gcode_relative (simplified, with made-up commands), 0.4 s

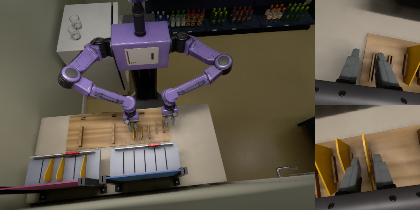R 495 -101 92, 50 0 -87, 0 -100 0, 26. L 493 137 136, 50 0 -87, 0 -100 0, 31. Base. Camera 859 11 1205, -42 5 -90, 10 100 1

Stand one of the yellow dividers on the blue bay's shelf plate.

T1 G91 G1 X0.7 Y0.4 Z-16.5 A0.0 B0.0 C0.0 S23.2
